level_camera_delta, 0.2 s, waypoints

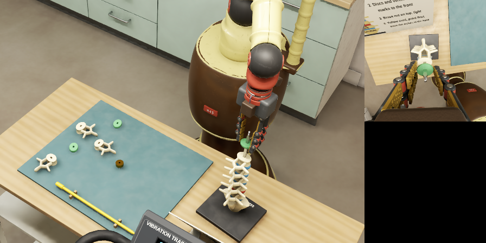R 235 1081 998, -1 100 1, -77 -2 64, 37. Base. Camera 1417, 4 72 70, 100 -5 0

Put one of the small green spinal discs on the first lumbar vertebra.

R500548500500500500495 B501500500
